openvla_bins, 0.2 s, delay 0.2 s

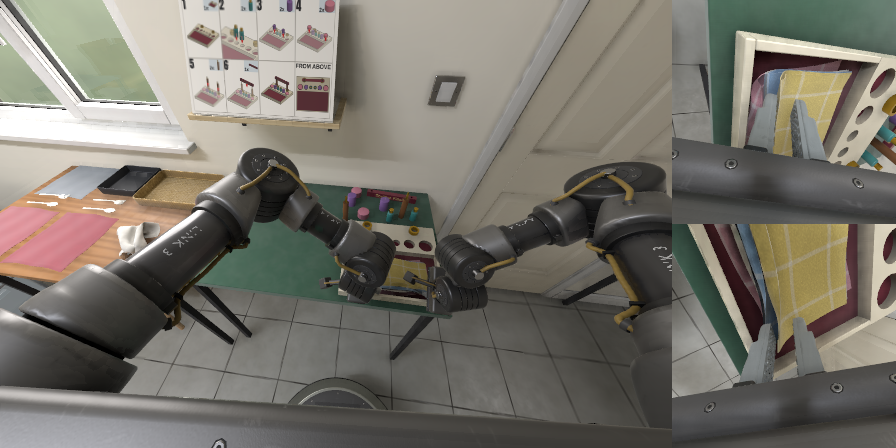R 267 190 657, 7 25 97, 14 -96 24, 19. L 66 169 676, 8 24 97, 14 -96 23, 16. Base. Head 3 49. Camera 1446, 0 -66 -75

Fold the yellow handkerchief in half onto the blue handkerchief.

128 128 128 128 128 128 56 128 128 128 128 128 128 56 128 128 128 128 128
